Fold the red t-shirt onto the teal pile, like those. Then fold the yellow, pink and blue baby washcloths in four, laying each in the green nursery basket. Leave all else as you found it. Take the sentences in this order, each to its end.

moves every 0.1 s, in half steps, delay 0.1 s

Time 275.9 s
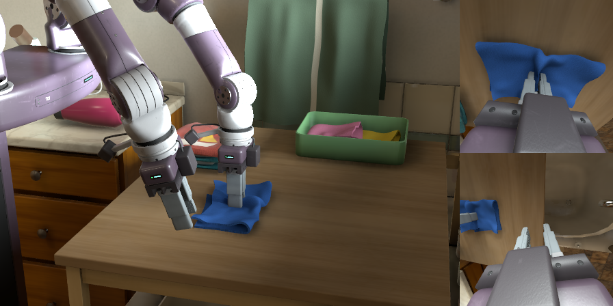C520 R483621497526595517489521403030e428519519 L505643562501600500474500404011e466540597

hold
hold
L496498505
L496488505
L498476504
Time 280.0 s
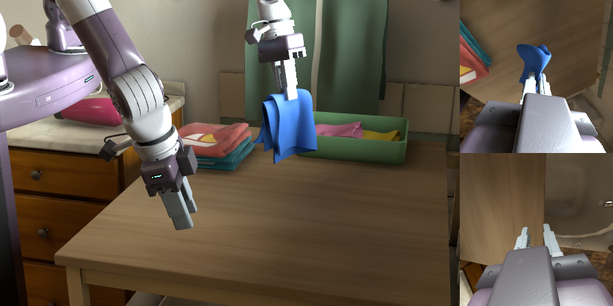C520 R483621497526595517489521403030e428519520 L533597595516597482562476425009e466508626

hold
hold
L497498501
hold
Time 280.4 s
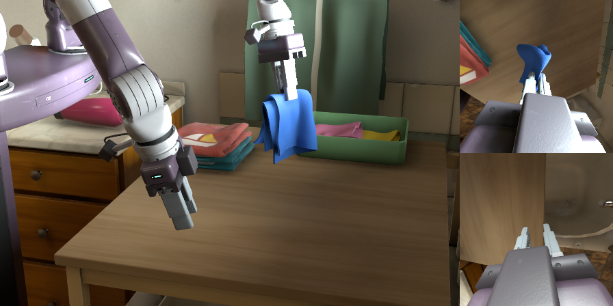C520 R483621497526595517489521403030e428519520 L533597595516597482562476425009e467508626

hold
hold
L510498513498496499500
L523498523497492497500
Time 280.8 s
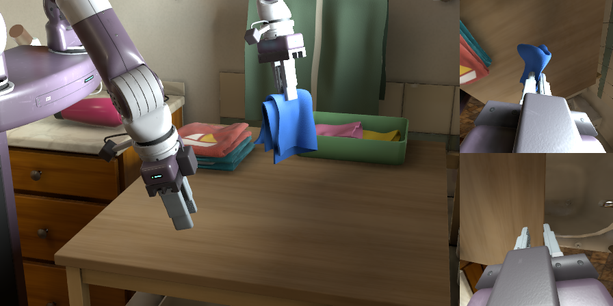C520 R483621497526595517489521403030e428519520 L533597595516597482562476425009e466508626

L532498533495488496500
L536498537493486495500
L543496542494484493500
L547496544494484493500
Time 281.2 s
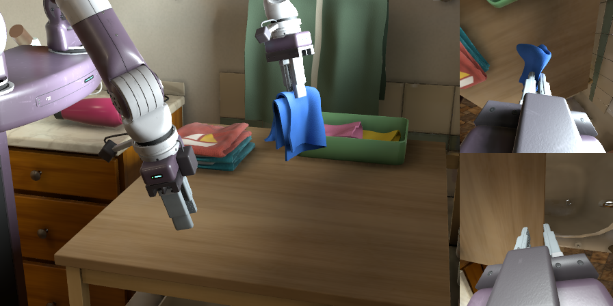C520 R484621497526595517489521403030e428519520 L539597601519596480567472431009e469510629

L549498549495482491500
L551498550495482491500
L552496550493482491500
L554496551493482491500
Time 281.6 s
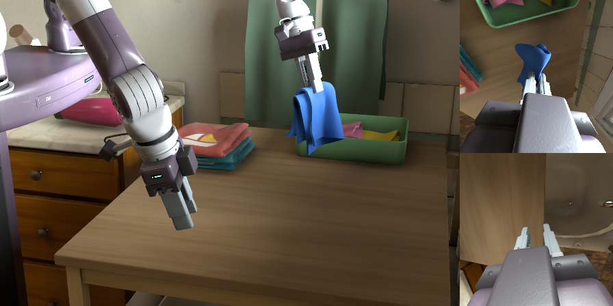C520 R484621497526595517489521403030e428519520 L550597610526594479573466441009e473513634

L552498550494482489500
L552498550494482489500
L548498546496484490500
L545498543495486491500
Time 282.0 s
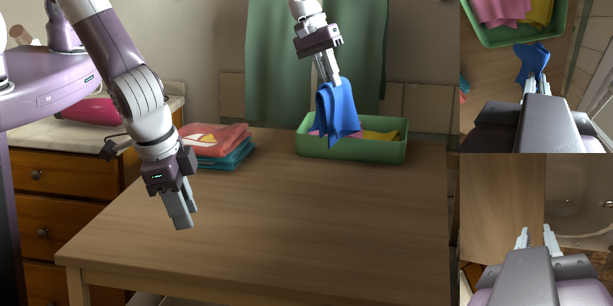C520 R484621498526595517489521403030e428519520 L562597621535591478578459452009e478518639

L543498542496488490500
L542500539496488490500
L542500539496488490500
L542502539496488490500
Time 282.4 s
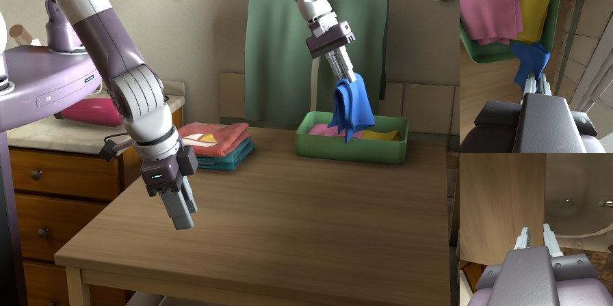C520 R484621498526595517489521403030e428519520 L572597630543588479579452461009e482524644

L541504541496488490500
L540506539496488490500
L539508536496490490500
L534506532498490488500
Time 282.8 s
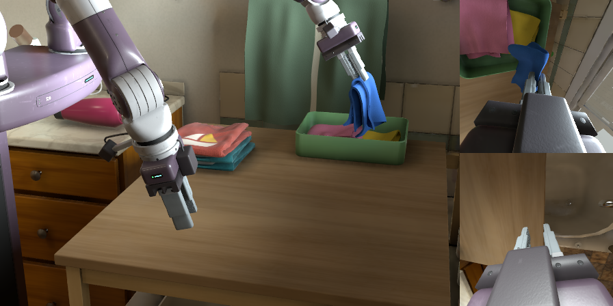C520 R484621498526595517489521403030e428519520 L581599638550584480579446469009e485531648

L530506526498492488500
L526506520498494490500
L522508516497496492500
L519510512498496490500
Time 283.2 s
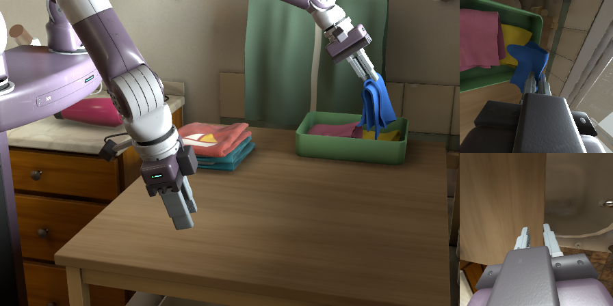C520 R484621498526595517489521403030e428519520 L588601644556581481576441474009e488539651

L518512510498496490500
L516512509497496492500
L514512508497496492500
L513512505499498493500
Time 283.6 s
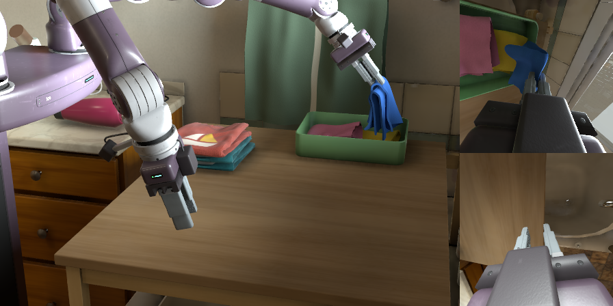C520 R484621498526595517489521403030e428519520 L592603646561577481574436478009e489546652

L507510503500498496500
L503506503500498496500
L499502502
hold
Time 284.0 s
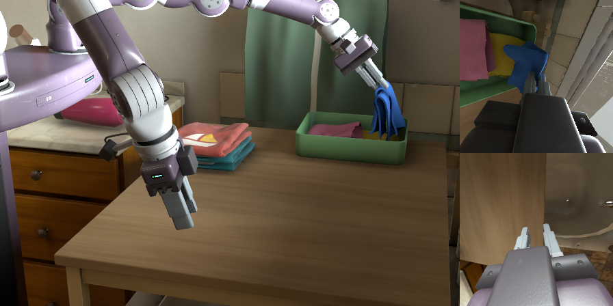C520 R484621498526595517489521403030e428519520 L595606647564575482572434479009e490551652

hold
hold
hold
L496496498
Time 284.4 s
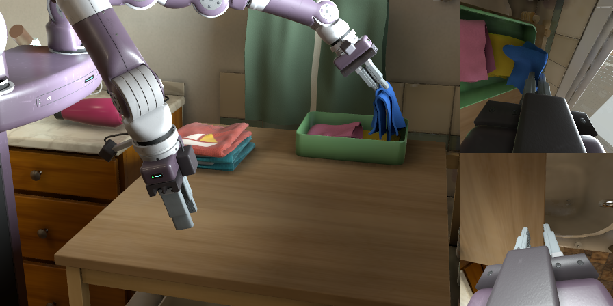C520 R484621498526595517489521403030e428519520 L595606647564574482572433479009e490551652

hold
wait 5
L494500500
L493504501499500497500
L491508501
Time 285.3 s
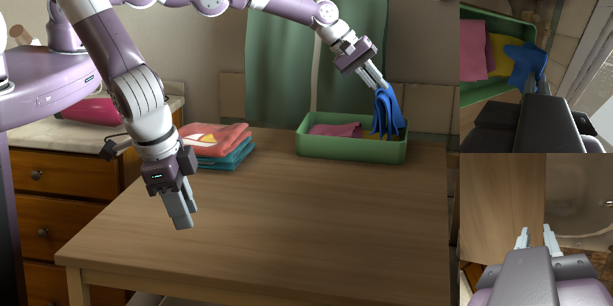C520 R484621498526595517489521403030e428519520 L595607647564574482571433479009e490550652

L490508502
L488510502
L488508503499500497500
L488508503
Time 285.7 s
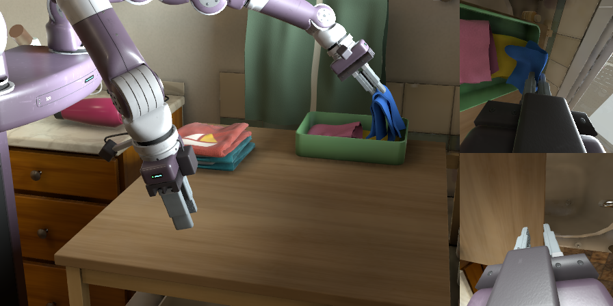C520 R484621498526595517489521403030e428519520 L593609647565574481571432480009e489549652

L486506503499500497500
L481506503499500497500
L479506504499500497500
L478508506499500497500
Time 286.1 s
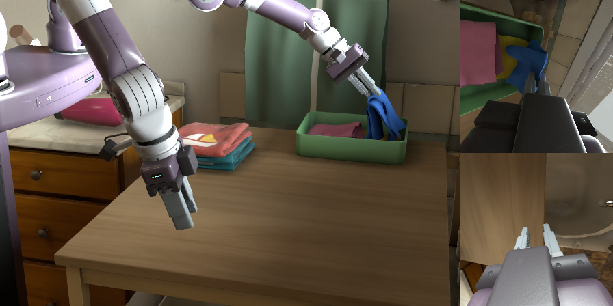C520 R484621498526595517489521403030e428519520 L591611648567572481569431480009e487547653

L478508506500500496500
L478510506500500496500
L478510506499500497500
L475512507497500497500
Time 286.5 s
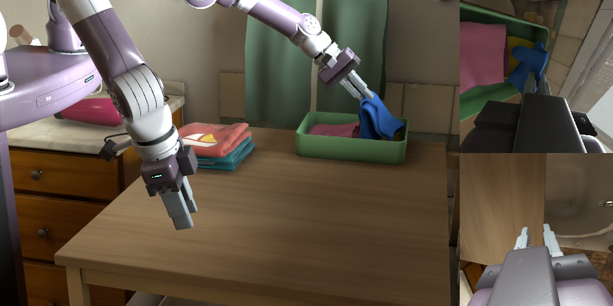C520 R484621498526595517489521403030e428519520 L586614649569570480567429480009e484546654

L475514507498500495500
L475514507
L478512506499500497500
L483508504499500497500
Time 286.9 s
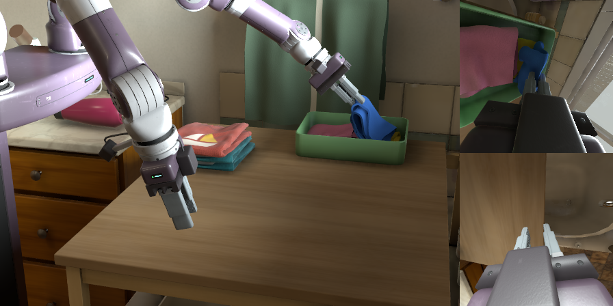C520 R484621498526595517489521403030e428519520 L582617651570568480565427481009e479547654

L486506503499500497500
hold
hold
hold
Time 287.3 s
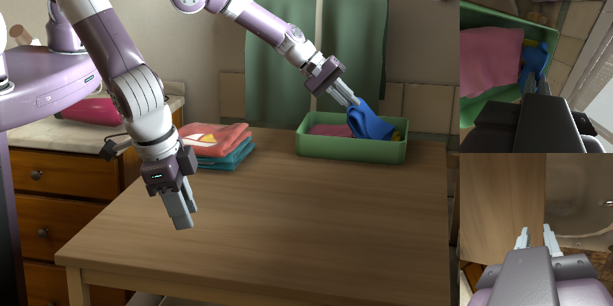C520 R484621498526595517489521403030e428519520 L580618651571567479565426482009e477549655

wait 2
L495498502
L490498502
L488498503
L486498503
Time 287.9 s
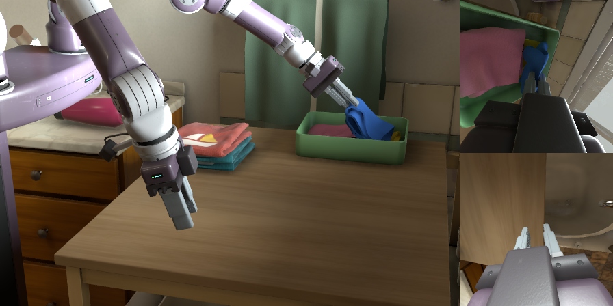C520 R484621498526595517489521403030e428519520 L579618652571567479565426481009e476549655

L483498504
L483498504
L483498504
L485498505
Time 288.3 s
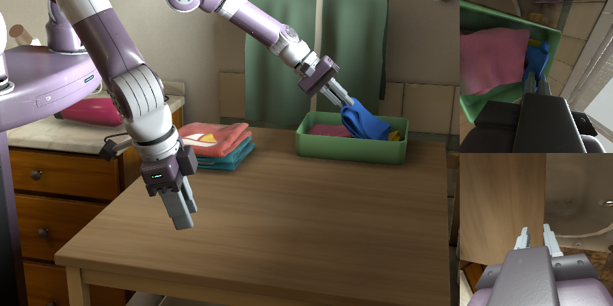C520 R484621498526595517489521403030e428519520 L576618652571567479565426482009e474548655

L488498503
L491498501
hold
hold
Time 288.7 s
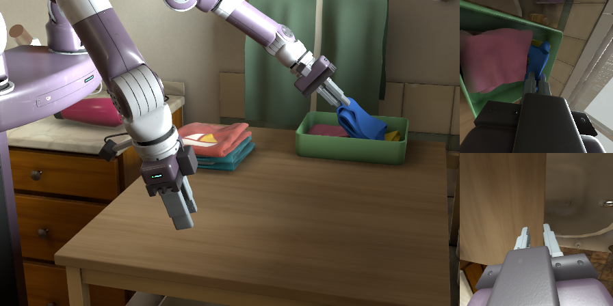C520 R484621498526595517489521403030e428519520 L574618653571567479565426482009e472548655

hold
L493498501
L490498504501500498500
L485500505499500497500e491500501
L483502504499500497500e490498502
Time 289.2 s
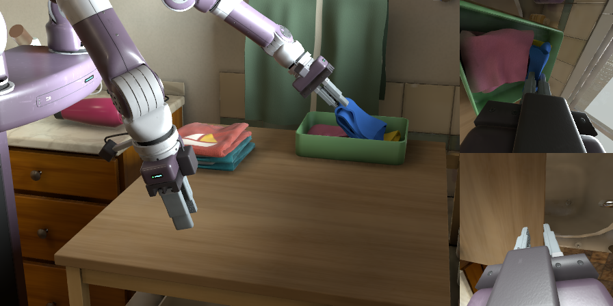C520 R484621498526595517489521403030e428519520 L573619653572567479564426481009e471548655

L482504506499500497500e490500502
Re503504499 L482504506e492500503
L485504505e491504501
L485508505499500497500e491506501
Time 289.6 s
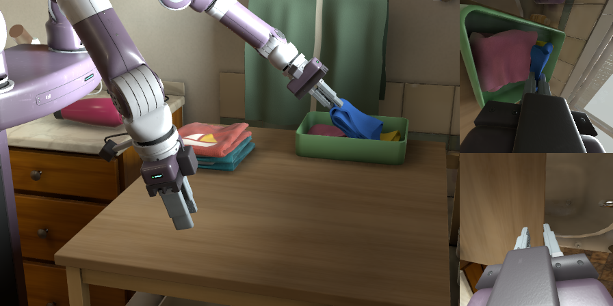C520 R484621498526595517489521403030e428519519 L569620654572566479563425482009e469547656

L486508503e493506501
L486508503e493506501
L486510503e496506500
L488510503501500498500e497506501
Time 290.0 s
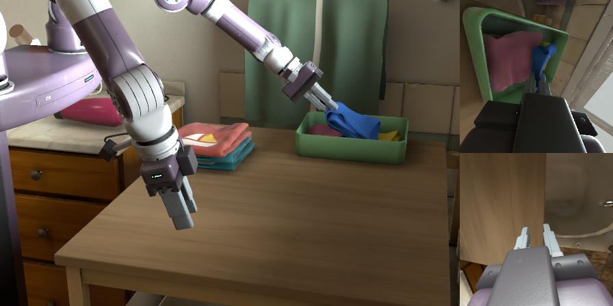C520 R484621498526595517489521403030e428519520 L567622655573565479562424482009e467548656

L488512502499500497500e497506501
L488514502499500497500
L490512502
L492510503499500497500
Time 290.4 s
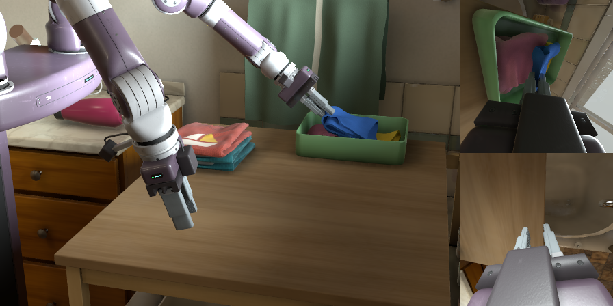C520 R484621498526595517489521403030e428519520 L565625656574564478561423482009e466550657

Re503504499 L493510501e501506503
L495506502
L496502500
hold
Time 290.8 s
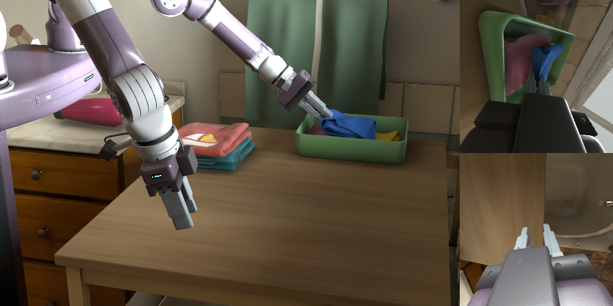C520 R484621498526595517489521403030e428519520 L564627656575563478561422483009e465551657

L498498499
hold
hold
L497502501
L495506502502500501500
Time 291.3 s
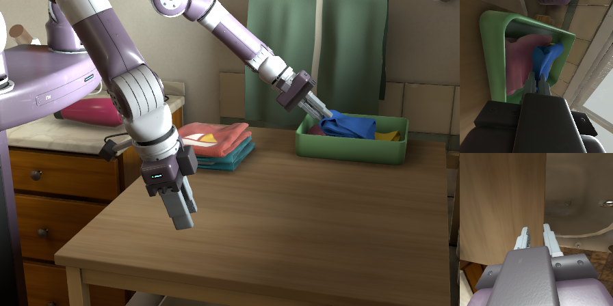C520 R484621498526595517489521403030e428519520 L564627656575563478561422483009e465551657

Re503504499 L495508502501500503500e508496501
Re500504500 L496508500501500503510e512494503
L498502499
L501494498
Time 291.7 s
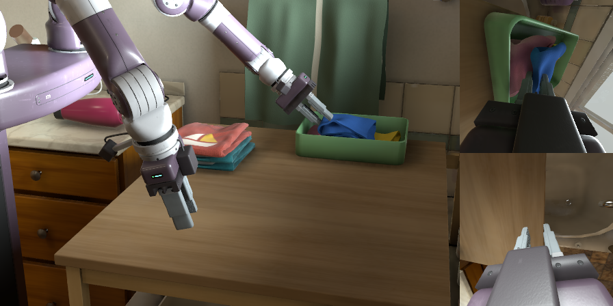C520 R484621498526595517489521403030e428520520 L564630656574564479562423482019e467551657

L503490499
L503490499500500500511
L503490499
L503492499
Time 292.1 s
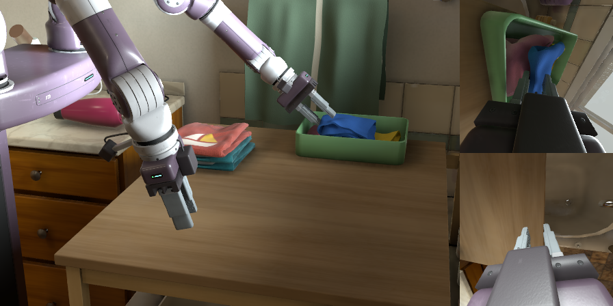C520 R484621498526595517489521403030e428520520 L564628656574564479562423482030e467550657

L503494499
hold
hold
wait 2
R497496501500500500503 L490492502
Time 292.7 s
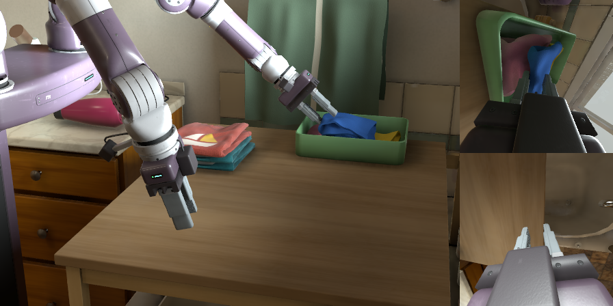C520 R484621498526595517489521403030e428520520 L565627656573564479562424482030e468549657

R499494502500500500505 L485484505
R498492504 L481476505
R498492504500500500504 L478472506
R500492504 L475472507
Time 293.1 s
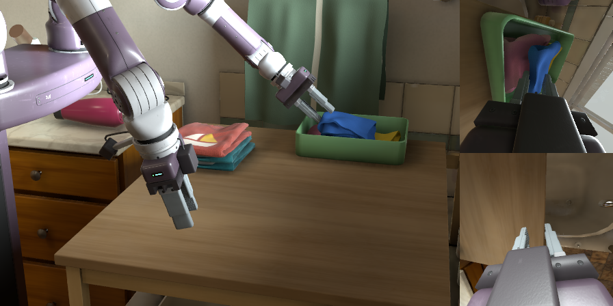C520 R484620498526595517489521403035e428519520 L563625656574564479562423482030e466546657

R500490504500500500504 L474472504500500500503
R500490506 L476470505499502502500
R500488506500500500505 L476468505500502504505
R500488506 L477466503501502507500
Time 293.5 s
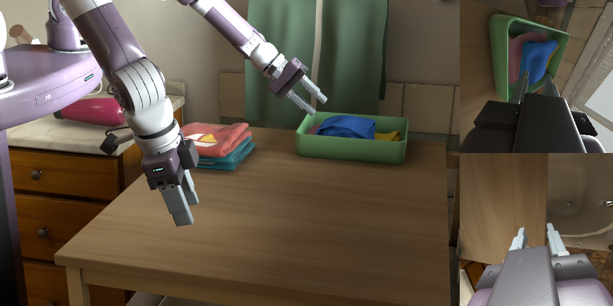C520 R484619499526595517489521403043e428518521 L558619658573564479562423482033e461540657

R500488506500500500506 L476466501503504508507
R500488506 L476464501502506510500
R500488506501500498505 L477464499503506512506
R500486506 L477466497503506512500
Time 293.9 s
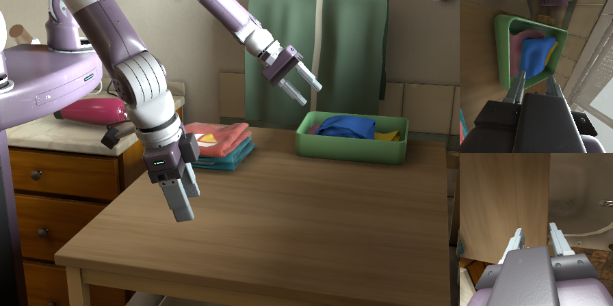C520 R484617500526595517489520403054e427516522 L553612658569568478565427479045e459531658

R500488506500500500505 L479466493503508512505
R501488507 L479466487503510512500
R501486507500500500505 L481466479505514515506
R500486506 L477466466506518516500
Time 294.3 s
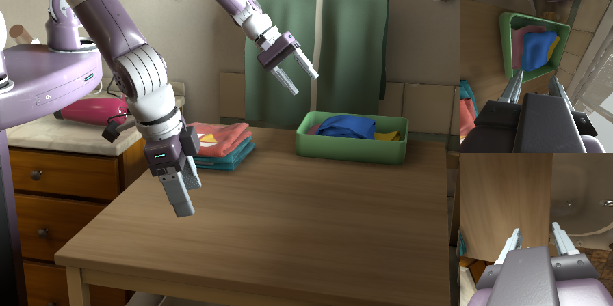C520 R485614502526595517489521403064e427515523 L549605657562575477570434473056e459520657

R500488506500500500505 L472464453507520518507
R500488506 L468464441509524519500
R500488506500500500504 L470464433509526519506
R500488504 L469464428510528517500
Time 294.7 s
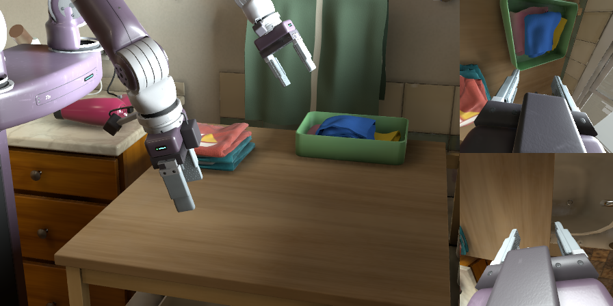C520 R485612503526595517489520403074e426513524 L543598648549583473572444460069e460510654

R500490504500500500503 L468466428512530518505
R500492506 L468468428512530518500
R498492506500500500503 L469472428511526515504
R498492504 L473474434510524513500
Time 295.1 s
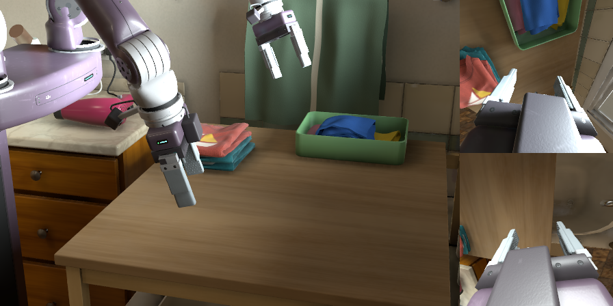C520 R485610504526595517489520403081e426512525 L537591633533590473568457441080e459503647

R499492502 L477478442511522511500
R499494502 L483482454508518508500
R498496504 L486488466504512506500
R498496504 L492492483503508503500
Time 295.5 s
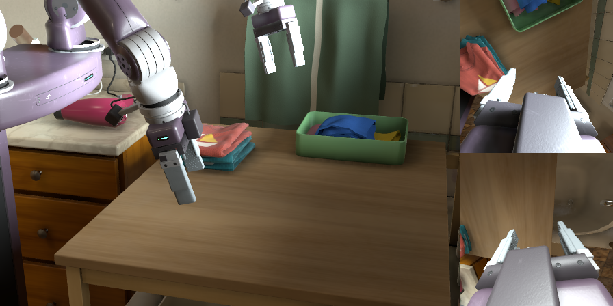C520 R486609504526595517489520403084e426511526 L532587621522595476561467428084e459500641

L495496496
hold
hold
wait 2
R498498499 L500500500
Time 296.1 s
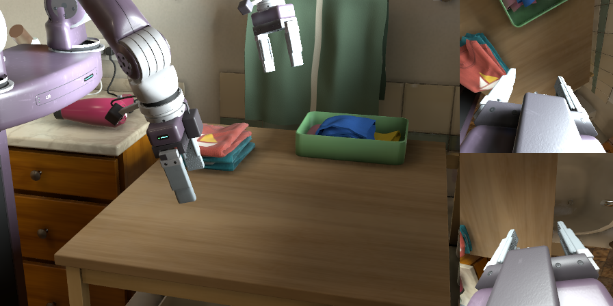C520 R486609505526595517489520403084e426511526 L531586619519595476559469426084e459500640

R496500498
L499498502
hold
hold
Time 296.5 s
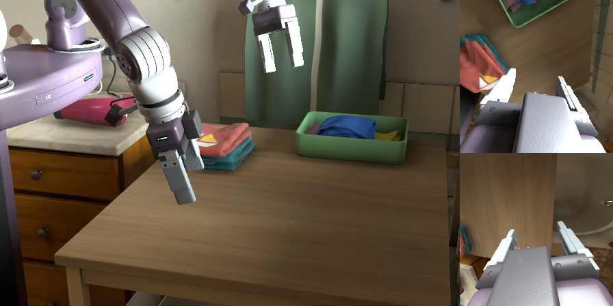C520 R485609504526595517489520403084e426511526 L532586619519595476559469426084e459500640

hold
hold
hold
hold
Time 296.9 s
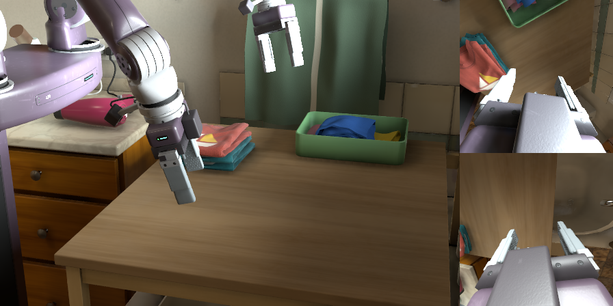C520 R485609504526595517489520403084e426511526 L532586619519595476559469426084e459500640

hold
hold
hold
hold
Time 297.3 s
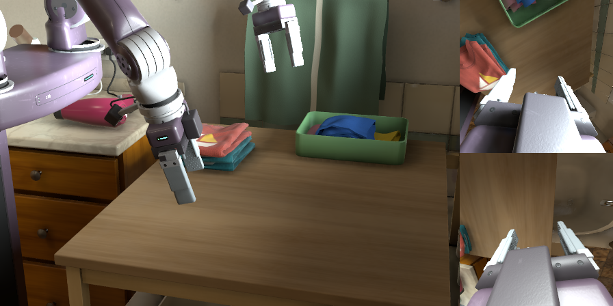C520 R485609504526595517489520403084e426511526 L532586619519595476559469426084e459500640

done
